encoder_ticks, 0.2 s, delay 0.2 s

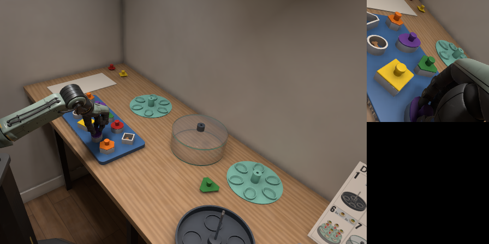R joints 69 -13 122 21 -79 -34, 295 -316 69, 0 0 -100, 84 -55 0, 12, tips 19 42 148, 31 73 150, 8 72 150, -14 51 67. Torso joints 774. Base. Camera -680 -408 812, 78 -23 -58, -21 -97 10
2836,1906,3432,2291,1154,1656,12,19,42,148,31,73,150,8,72,150,-14,51,67,774,0,0,2048

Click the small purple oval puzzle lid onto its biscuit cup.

2836,1907,3442,2290,1144,1660,21,19,35,148,30,80,150,8,78,150,-14,51,67,774,0,0,2048
